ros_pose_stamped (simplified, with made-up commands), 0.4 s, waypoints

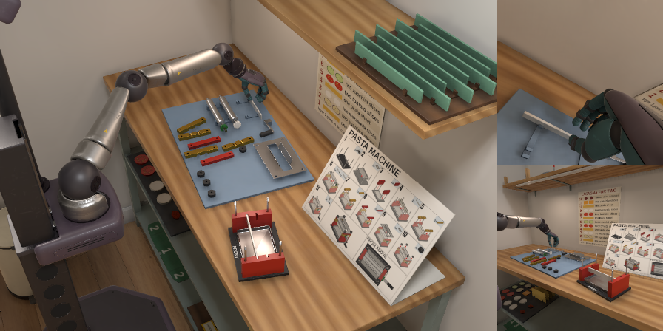R 762 297 63, 1 0 -100, 98 -19 1, 14, tips 16 32 124, 21 62 126, 4 62 125, -12 62 121, -28 64 109. Base. Camera -47 -1334 1290, 33 68 -65, 90 -44 -1
pose: {position: {x: 0.7620, y: 0.2965, z: 0.0627}, orientation: {x: 0.770, y: 0.638, z: 0.003, w: 0.002}}
gripper: {position: 0.0141}
thumb: {thumb_x: 0.0155, thumb_y: 0.0325, thumb_z: 0.1242}
index: {index_x: 0.0214, index_y: 0.0616, index_z: 0.1258}
middle: {middle_x: 0.0041, middle_y: 0.0616, middle_z: 0.1251}
ring: {ring_x: -0.0120, ring_y: 0.0615, ring_z: 0.1213}
little: {little_x: -0.0276, little_y: 0.0638, little_z: 0.1091}
base: {forward: 0.0000, left: 0.0000, turn_left: 0.000}

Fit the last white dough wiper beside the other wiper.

pose: {position: {x: 0.7605, y: 0.2999, z: 0.0336}, orientation: {x: 0.770, y: 0.638, z: 0.003, w: 0.002}}
thumb: {thumb_x: 0.0155, thumb_y: 0.0319, thumb_z: 0.1243}
index: {index_x: 0.0214, index_y: 0.0615, index_z: 0.1258}
middle: {middle_x: 0.0041, middle_y: 0.0618, middle_z: 0.1250}
ring: {ring_x: -0.0120, ring_y: 0.0616, ring_z: 0.1213}
